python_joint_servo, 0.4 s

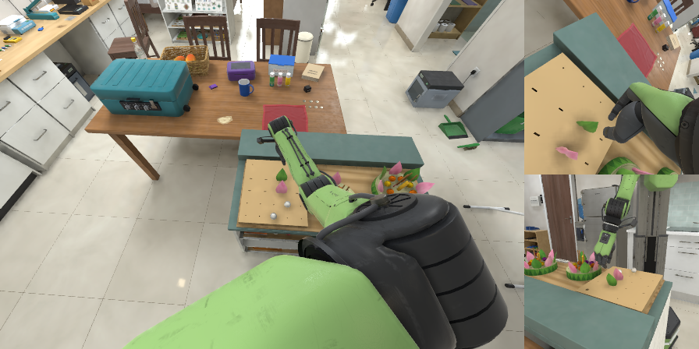R joints 27 19 66 -86 18, 519 -362 158, -47 0 -89, 77 -49 -40, 7, tips 15 31 124, 16 62 125, 6 44 74, -10 40 66. Torso joints 899. Base. Head -28 58. Camera 111 -33 860, 47 -25 -85, -47 -88 0
arm.servo_j([0.465, 0.323, 1.145, -1.496, 0.306])
arm.gripper.move(0.007)
arm.move_thumb(0.015, 0.031, 0.124)
arm.move_index(0.016, 0.062, 0.125)
arm.move_middle(0.006, 0.044, 0.074)
arm.move_ring(-0.010, 0.040, 0.066)
torso.move(0.899)
base.move(0.000, 0.000, 0.000)
head.move(-0.490, 1.011)

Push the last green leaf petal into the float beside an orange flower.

arm.servo_j([0.466, 0.324, 1.168, -1.519, 0.306])
torso.move(0.873)
